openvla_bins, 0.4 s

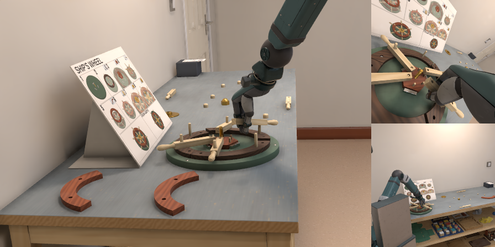R 155 14 1327, 4 97 22, -48 -18 86, 0, tips 15 43 124, 16 56 125, 6 44 66. Base. Camera 417, -7 -97 -25

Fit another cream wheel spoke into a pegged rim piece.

127 133 128 128 128 128 0 129 130 127 129 127 128 128 129 127 128 128 128
